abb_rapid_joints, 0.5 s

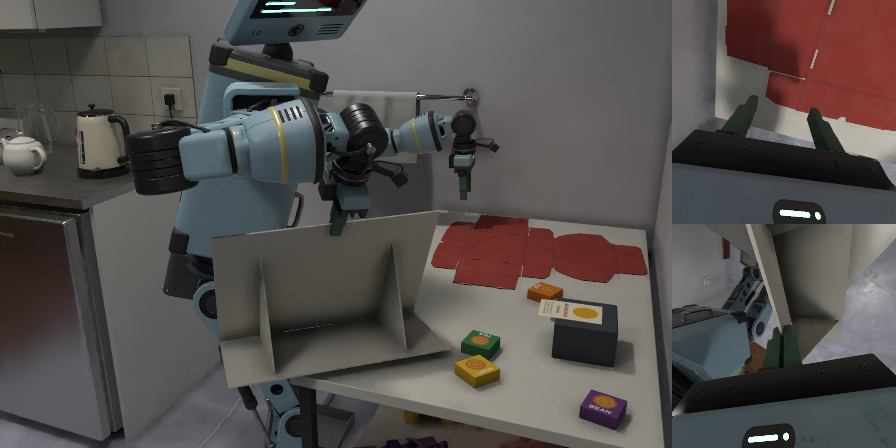R joints 104 127 -80 135 123 -100 3, 132 -433 269, -17 42 -89, 11 -89 -44, 3. L joints 72 19 -34 64 38 -103 -7, 617 260 111, 7 1 -100, -45 -89 -4, 70. Torso joints 476. Base. Camera -4 -1497 641, 12 94 -32, 99 -14 -3
T_ROB_R: MoveAbsJ [104.0,127.1,-80.2,134.9,123.1,-99.6,2.5], vmax, fine, tool0;
T_ROB_R: g_MoveTo 2.7;
T_ROB_L: MoveAbsJ [72.4,19.0,-33.9,63.8,37.9,-103.0,-7.4], vmax, fine, tool0;
T_ROB_L: g_MoveTo 69.9;
Set_torso [475.5];
Set_base [0.0,0.0,0.0];

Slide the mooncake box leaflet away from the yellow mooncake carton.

T_ROB_R: MoveAbsJ [101.4,138.0,-80.5,131.2,123.6,-95.0,7.6], vmax, fine, tool0;
T_ROB_R: g_MoveTo 3.8;
Set_base [-0.2,0.1,0.0];
